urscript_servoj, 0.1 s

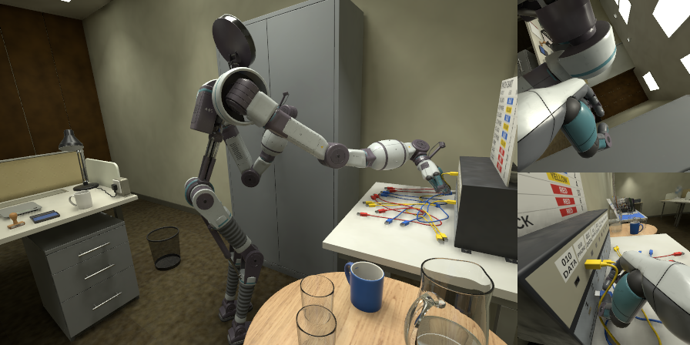R joints 70 12 6 42 -48 -103 149, 811 -611 843, 23 -58 -78, -92 -40 3, 0, tips 22 45 133, 26 74 137, 9 56 79. L joints 37 -1 -34 137 -148 -111 105, 314 237 1276, 17 97 18, 98 -18 1, 7, tips 24 -39 133, 26 -78 136, 9 -54 93. Torso joints 493. Base. Camera -336 -1247 1251, 38 89 -24, 91 -40 -7
servoj([1.2222, 0.2175, 0.0994, 0.7359, -0.8451, -1.7944, 2.6014]) # right
rq_move(255) # right
set_thumb([0.022, 0.045, 0.133]) # right
set_index([0.026, 0.074, 0.137]) # right
set_middle([0.009, 0.056, 0.079]) # right
servoj([0.6521, -0.0229, -0.5919, 2.3965, -2.5768, -1.9293, 1.8309]) # left
rq_move(240) # left
set_thumb([0.024, -0.039, 0.133]) # left
set_index([0.026, -0.078, 0.136]) # left
set_middle([0.009, -0.054, 0.093]) # left
set_torso([0.493])
set_base([0.000, 0.000, 0.0000])

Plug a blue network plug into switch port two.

servoj([1.2282, 0.2205, 0.1002, 0.7305, -0.8450, -1.7924, 2.5998]) # right
set_thumb([0.026, 0.060, 0.126]) # right
set_index([0.030, 0.057, 0.127]) # right
set_middle([0.009, 0.056, 0.078]) # right
servoj([0.6519, -0.0232, -0.5923, 2.3954, -2.5771, -1.9298, 1.8311]) # left
rq_move(241) # left
set_index([0.026, -0.077, 0.135]) # left
set_middle([0.009, -0.054, 0.092]) # left
set_base([0.000, 0.000, -0.0001])
